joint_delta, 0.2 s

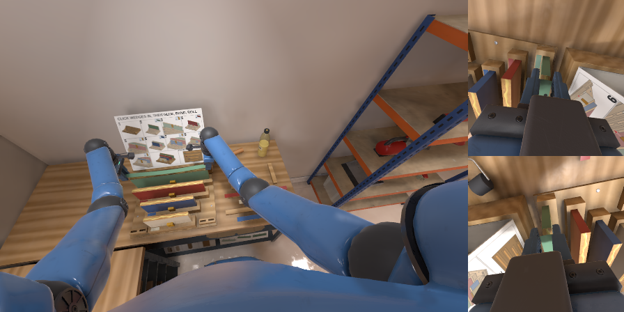R joints -24 39 53 7 -88 114, 606 49 172, 0 14 -99, -100 0 0, 23. L joints 25 40 51 0 -91 65, 605 461 171, 0 0 -100, 100 0 0, 23. Torso joints 829. Base. Camera 102 -11 933, 58 -9 -81, -15 -99 0

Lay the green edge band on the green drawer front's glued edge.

R501508465503523496498 L499507468500526501498 B500500500
